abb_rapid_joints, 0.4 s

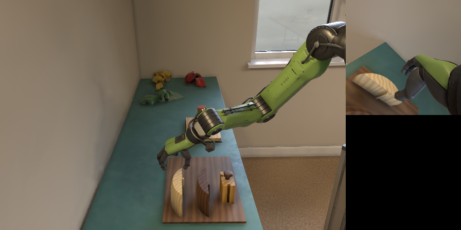R joints 0 36 108 -80 40, 465 -440 929, -4 -21 -98, 82 -56 8, 58, tips 15 10 125, 24 83 125, 7 84 125, -10 40 66. Torso joints 803. Base. Camera 910 276 1547, -47 -76 -44, -84 55 -4
MoveAbsJ [0.0,35.7,107.8,-80.4,39.6], vmax, fine, tool0;
g_MoveTo 58.2;
Set_thumb [15.4,10.3,124.5];
Set_index [23.7,83.4,125.2];
Set_middle [6.5,83.7,125.4];
Set_ring [-9.8,40.3,65.8];
Set_torso [803.3];
Set_base [0.0,0.0,0.0];

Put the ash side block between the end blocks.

MoveAbsJ [5.5,31.5,106.8,-88.0,34.8], vmax, fine, tool0;
g_MoveTo 58.3;
Set_thumb [15.4,10.4,124.5];
Set_index [23.7,83.5,125.2];
Set_middle [6.5,83.2,125.4];
Set_ring [-9.8,40.2,65.3];
